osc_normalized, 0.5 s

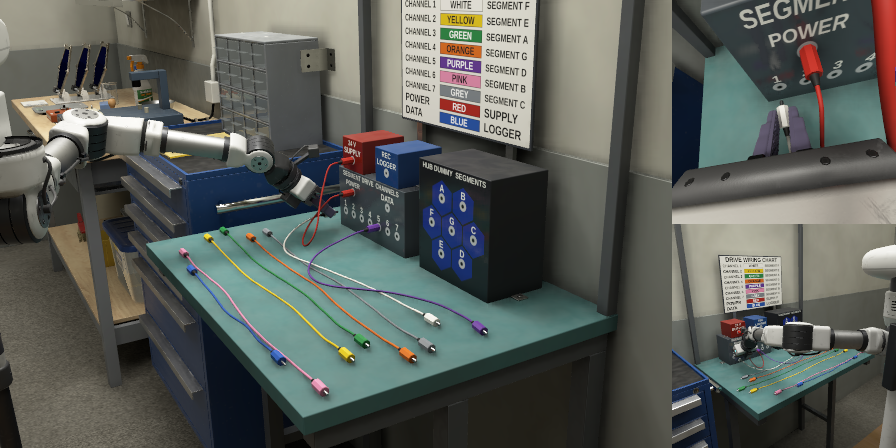R 812 440 50, 68 23 -70, 32 -95 0, 14. Base. Camera 569 -1188 563, 15 94 -32, 98 -17 -4

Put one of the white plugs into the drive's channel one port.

[0.121, 0.041, -0.001, 0.004, -0.014, -0.014, 1.00, 0.000, 0.000, 0.000]
